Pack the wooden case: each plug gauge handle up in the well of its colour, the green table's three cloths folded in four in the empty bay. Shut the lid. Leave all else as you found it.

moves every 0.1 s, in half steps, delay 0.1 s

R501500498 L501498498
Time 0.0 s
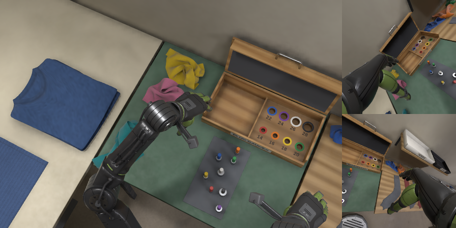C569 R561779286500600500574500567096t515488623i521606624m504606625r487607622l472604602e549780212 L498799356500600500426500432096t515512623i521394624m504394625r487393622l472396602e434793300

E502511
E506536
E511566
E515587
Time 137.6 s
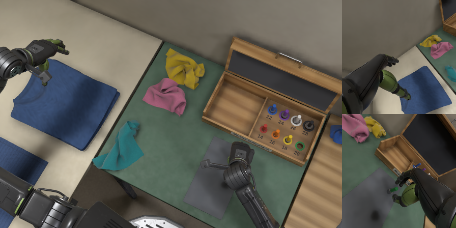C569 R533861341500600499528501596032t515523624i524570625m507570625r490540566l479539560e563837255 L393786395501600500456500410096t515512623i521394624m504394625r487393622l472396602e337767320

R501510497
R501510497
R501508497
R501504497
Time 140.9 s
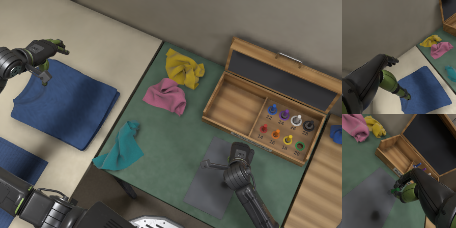C569 R533861341500600499528501596005t515535624i524554625m506556625r490541557l478541552e563837255 L393786395501600500456500410096t515512623i521394624m504394625r487393622l472396602e337767320

R518438502500502500500
R534444503500504500500t500508498
R557464505500506500500i499496499m500495498l500501500
R571486505500506500500
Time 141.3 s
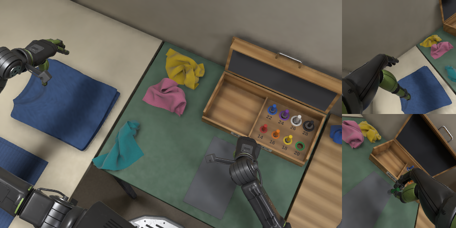C569 R536850343500600500529500596005t515535624i524554625m506556625r490542556l478541552e565832258 L393786395501600500456500410096t515512623i521394624m504394625r487393622l472396602e337767320

R578496505500506500500
R578498505503508501500t500507498i499497499m499496498e516482477
R578498505502508499500t500506498i499498499
R577500506502508499500t500505498m499497498r500500501l501499501
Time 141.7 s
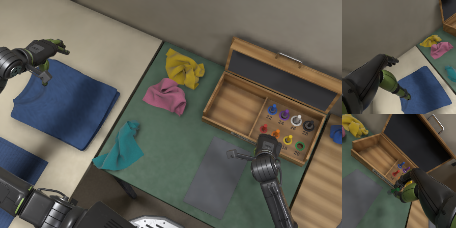C569 R555849344500600500535500594005t515535624i524554626m506556625r490543556l478542551e569829254 L393786395501600500456500410096t515512623i521394624m504394625r487393622l472396602e337767320

R577498506502508499500t500504499i499498499m500497499r500499502
R578498505502508499500t500505498l501499502
R577500506500506500500t500509497i499496498m500495498r500500501l500500501
R576504509500506500500t500510497r500501499l500500499
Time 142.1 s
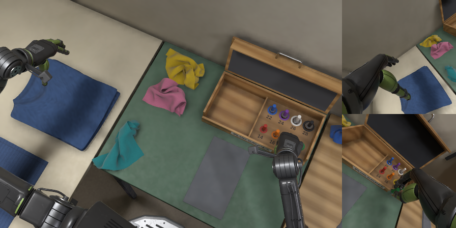C569 R569849346500600500540500592006t515535624i524554625m506556625r490542558l479541553e570826252 L393786395501600500456500410096t515512623i521394624m504394625r487393622l472396602e337767320

R573510518502506499500m500494497
R566516525502506499500t501512497i499495499m500493497r500501498l500501498
R554520529t501513496i499494498
R545520527t501512496
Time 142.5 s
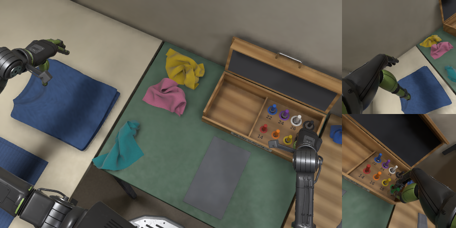C569 R587852351499600500544500590005t515536624i524554625m507556625r490543557l478542551e570825255 L393786394501600500456500410096t515512623i521394624m504394625r487393622l472396602e337767320

R534514521502502499500t501510497i499495498m499494497
R522510514t501508498i499497499
R511504505t500507498m499495498
hold
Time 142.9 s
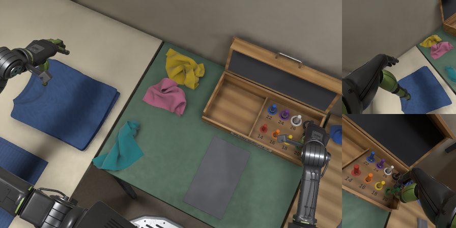C569 R593856355499600500545500590005t515536624i524554625m506556625r490543556l478542551e569825260 L393786395501600500456500410096t515512623i521394624m504394625r487393622l472396602e337767320

Rt500506498i499497499m500496498
R499498498l501499501
Rt500505498i499498499r500500501
hold
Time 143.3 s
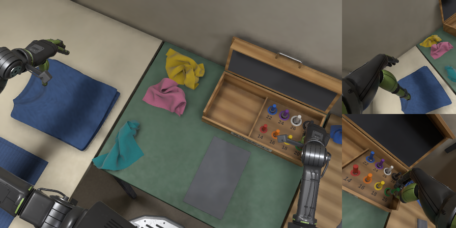C569 R593856355500600500545500590005t515535624i524554625m506556625r490543556l478541551e568825260 L393786394501600500456500410096t515512623i521394624m504394625r487393622l472396602e337767320

Rt500507498l500500501
R499498498t501510497i499496498m500494497
Rt501512496i499495498m500493497r499500499l500500499
R499496498t501512496i499494498
Rt501513496l500501499
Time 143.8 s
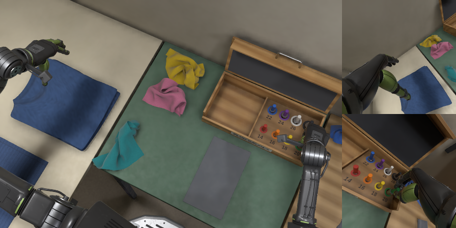C569 R593856355500600500545500590005t515535624i523554625m506556625r490543557l478541552e568825260 L393786394501600500456500410096t515512623i521394624m504394625r487393622l472396602e337767320

Rm499492496
Rt501512496
R500498500t501511496i499495498
R501500502t501510497m500493497
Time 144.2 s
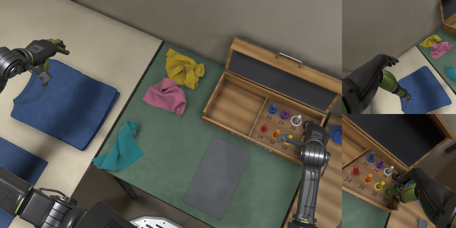C569 R593856355500600500545500590004t515536624i524554625m506556625r490543556l478542551e568825260 L393786395501600500456500410096t515512623i521394624m504394625r487393622l472396602e337767320

R499500503t500510497i499496499
R501502502
R500504500498500501500t500510497
R501506497t500509497m499494497
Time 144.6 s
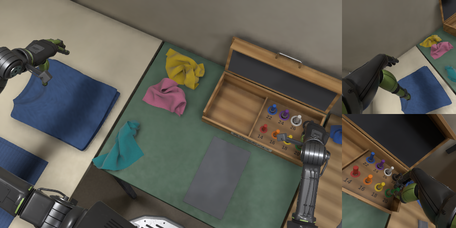C569 R593856356500600500545500590004t515536624i524554625m506556625r490543556l478542551e568825261 L393786395501600500456500410096t515512623i521394624m504394625r487393622l472396602e337767320

R501506497500500500500t500508498i499497499
R501508497t500507498m500495498
R501508497m500495497
R499508498t500507498
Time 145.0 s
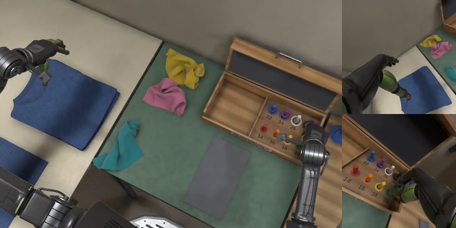C569 R593858356499600500544500590004t515535624i524554625m506556625r490543556l478542551e568825262 L393786395501600500456500410096t515512623i521394624m504394625r487393622l472396602e337767320

R499506498t500506498i499498499m500495498
R501506497l501499500
R501506497m500495498
R499506498t500507498i499497499
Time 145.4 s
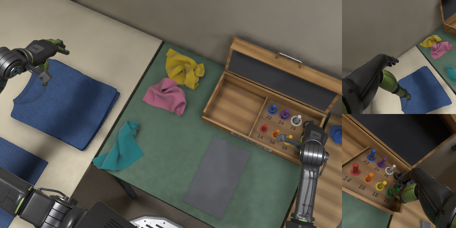C569 R593860356499600500544500590005t515535624i524554625m506556625r490543556l478542551e567826261 L393786395501600500456500410096t515512623i521394624m504394625r487393622l472396602e337767320

R499506498t500508498
R501504497m499494497
R501502497l500501500
hold
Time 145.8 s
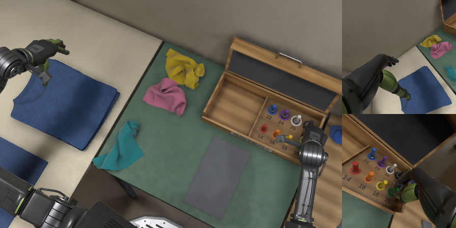C569 R593862356499600500545501590005t515535624i524554625m506556625r490543556l478541551e567827261 L393786395501600500456500410096t515512623i521394624m504394625r487393622l472396602e337767320

Rm500495497
Rt500507498
hold
Rm500495498
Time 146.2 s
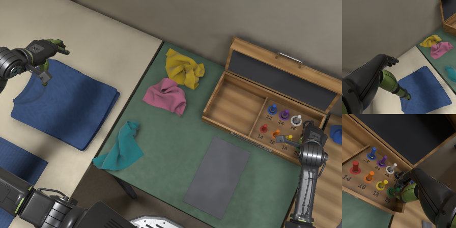C569 R593862356499600500545501590005t515535624i524554625m506555625r490543556l478542551e567827261 L393786394501600500456500410096t515512623i521394624m504394625r487393622l472396602e337767320

R499498498t500503499i500499499m500497499
Rt500501500i500499500m499500500
Rt500498500i500502500m500502500
Rt500496500i500504500m500504500
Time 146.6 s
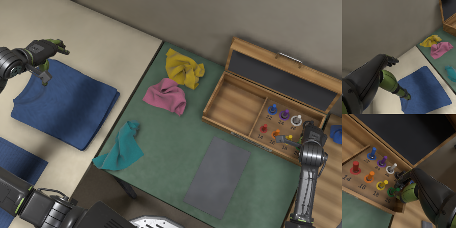C569 R593862356499600500545500590006t515535624i524554625m506556625r490543556l478542551e567827261 L393786395501600500456500410096t515512623i521394624m504394625r487393622l472396602e337767320

Rt500490500i501512501m501510500r500499502l500499501
R501498497t500492500i500512500m500510500r500498504l501498505
Rt500496500i500508500m500507500r500499503l500499503
Rm500502500r500499507l501498505
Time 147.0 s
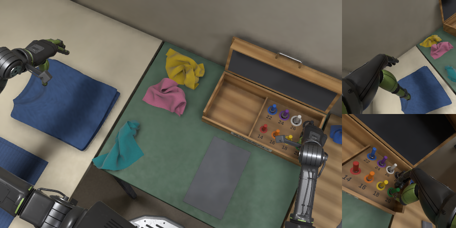C569 R593862356499600500544500590023t515527624i524564626m506565625r490542558l478541553e567827261 L393786394501600500456500410096t515512623i521394624m504394625r487393622l472396602e337767320

Rl501499504
hold
Rr500500502
Rl500500501
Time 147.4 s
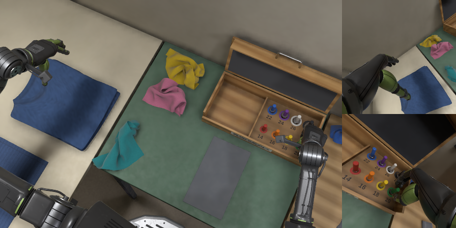C569 R593862356499600500544500590026t515526624i524567625m506567625r490541565l479539559e567827261 L393786395501600500456500410096t515512623i521394624m504394625r487393622l472396602e337767320

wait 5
Li501500500r500508501l500501501
Li502500500m501500500r500538496l502520507
Lm502500500r502563471l505552498
Li502500500r502555450l507563471
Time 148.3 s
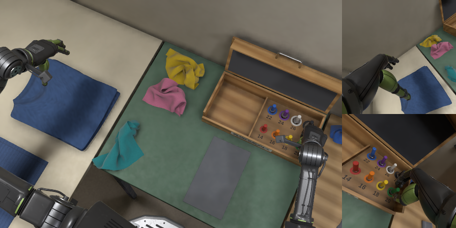C569 R593862356499600500544500590026t515526624i524567625m506567625r490541565l478539559e567827261 L393786394501600500456500410096t515512623i522395624m504394625r487418621l473407607e337767320

Lr502528451l505543452
Lr501505472l502514460
Ll500500482
Lr500499497
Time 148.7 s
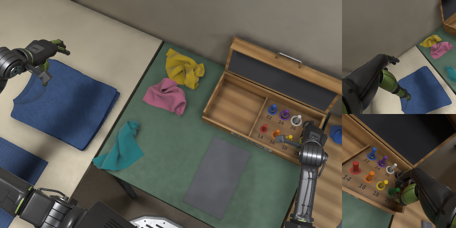C569 R593862356499600500544500590026t515526624i524567625m506567625r490541565l478539559e567827261 L393786394501600500456500410096t515512623i524395624m506394625r490460569l478462565e337767320

R501490497t500495500i500505500m500505500 L501500497t500489501i500515501m500512500r500500498l501500498
R499478496 L501504494500502500500t500488501
R494464495500498500500 L503510493500506500500t500487501i500513500m500512500
R485452493500496500500 L506516491500508500500t500488500i500510500m500512500
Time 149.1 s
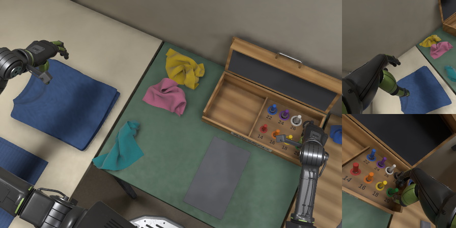C569 R593860356499600500544500590034t515522624i524571625m506571625r490541566l478539559e567826261 L394787394501600500455500411080t515502624i524409626m506404625r490460566l479461560e336767320

R467454491500490500500 L505520489500510500500t500487500i500512500m500512500
R440472490500482500500 L505524489500510500500t500488500i500512500m500512500
R420488489500478500500 L507528488500512500500t500489500i500511500m500512500
R414494488500476500500e503506486 L508528487500512500500t500490500i500505500m501511500
